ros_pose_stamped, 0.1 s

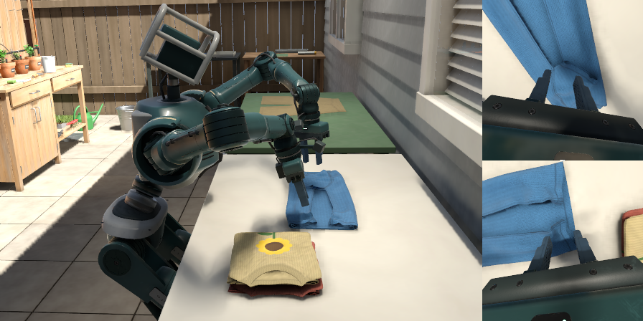R 408 -177 880, 31 -1 -95, 0 -100 1, 39. L 443 73 912, 9 -1 -100, -79 61 -8, 40. Base. Camera 355 -1453 1387, -9 95 -30, 100 8 -3
right_pose: {position: {x: 0.4083, y: -0.1768, z: 0.8801}, orientation: {x: 0.988, y: -0.001, z: 0.156, w: 0.003}}
right_gripper: {position: 0.0387}
left_pose: {position: {x: 0.4428, y: 0.0729, z: 0.9124}, orientation: {x: -0.442, y: 0.896, z: -0.023, w: 0.040}}
left_gripper: {position: 0.0396}
base: {forward: 0.0000, left: 0.0000, turn_left: 0.000}

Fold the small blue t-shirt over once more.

right_pose: {position: {x: 0.4031, y: -0.1766, z: 0.8801}, orientation: {x: 0.987, y: -0.001, z: 0.160, w: 0.002}}
right_gripper: {position: 0.0392}
left_pose: {position: {x: 0.4507, y: 0.0600, z: 0.9124}, orientation: {x: -0.504, y: 0.862, z: -0.029, w: 0.039}}
base: {forward: 0.0002, left: 0.0000, turn_left: 0.000}
